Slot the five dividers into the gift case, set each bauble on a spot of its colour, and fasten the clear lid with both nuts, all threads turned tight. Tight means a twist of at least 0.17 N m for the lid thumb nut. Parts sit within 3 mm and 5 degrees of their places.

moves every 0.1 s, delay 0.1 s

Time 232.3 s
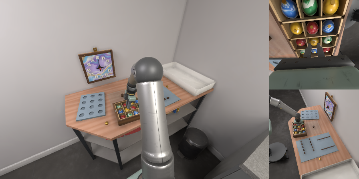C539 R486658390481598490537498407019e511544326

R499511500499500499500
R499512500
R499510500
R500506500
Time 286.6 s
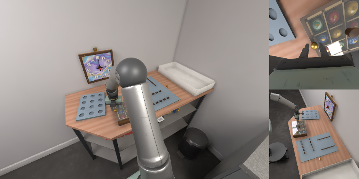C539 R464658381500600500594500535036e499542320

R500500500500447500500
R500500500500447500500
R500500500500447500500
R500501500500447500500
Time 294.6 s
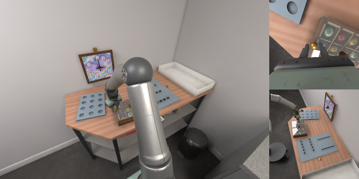C539 R464658381500600500554500584036e504543322

R500500500500449500500
R500501500500449500500
R500500499500449500500
R500500500500449500500
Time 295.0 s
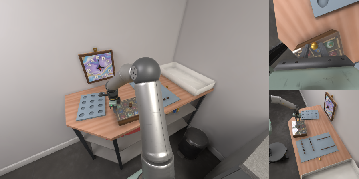C539 R464658381500600500469500595036e510545326

R500500500500450500500
R500500501500450500500
R500500500500449500500
R500501500500449500500
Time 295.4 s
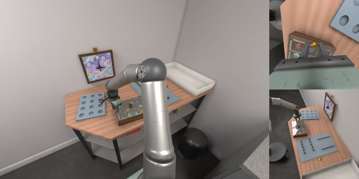C539 R463658381500600500411500546036e516547330

R500500500500449500500
R500500500500450500500
R500500500500452500500
R500500500500460500500
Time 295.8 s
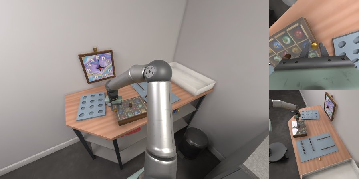C539 R464658381500600500402500482036e523550333

R500500500500471500500
R500500500500484500500
hold
R500500500
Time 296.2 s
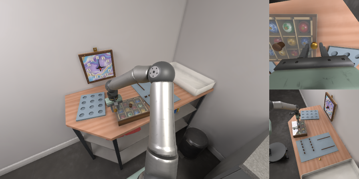C539 R464658381500600500411500455036e525552335

R500500500500501500484
hold
hold
hold
R500500500500502500495
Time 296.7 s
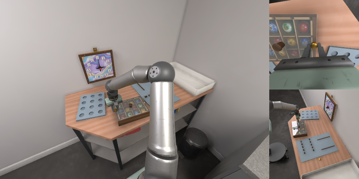C539 R464658381500600500410500455025e525552335

R500500500500513500500
R500500500500527500500
R500500500500539500500
R500500500500546500500e489493493
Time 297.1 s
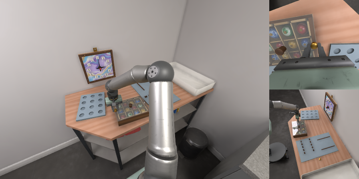C539 R464658381500600500402500483024e522550333

R500500500500550500500
R500500500500551500500
R500500500500551500500
R500500500500551500500
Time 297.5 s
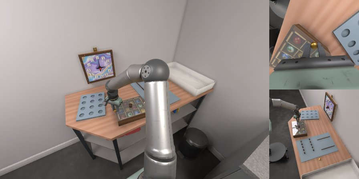C539 R464658381500600500423501563024e516547329

R500500500500551500500
R500500500500551500500
R499500500500551500500
R499500500500551500500
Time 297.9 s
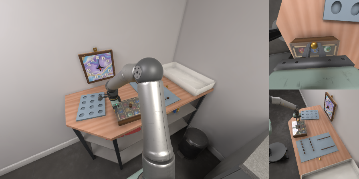C539 R464658381500600499480501598024e509544326

R499500500500550500500
R499500500501550500500
R499500500501551500500
R499500500500551500500
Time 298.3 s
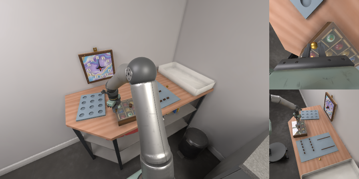C539 R464658381500600500563500578024e503543322

R500500500500551500500
R500500500500551500500
R500500500500551500500
R500500500500550500500
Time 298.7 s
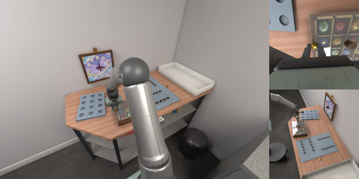C539 R464658381500600500598500521024e497542319

R500500500500550500500
R500500500500551500500
R500500500500551500500
R500500500500551500500e490501495
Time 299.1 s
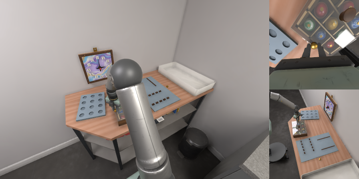C539 R464658381500600500579500438024e491542316

R500500500500551500500
R500500500500551500500
R500500500500551500500
R500500500500551500500
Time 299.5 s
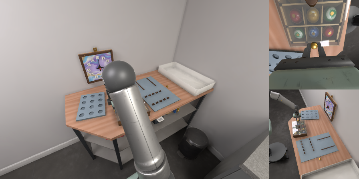C539 R464658381500600500512500401024e486543313

R500500500500550500500
R500500500500550500500
R500500500500550500500
R500500500500549500500
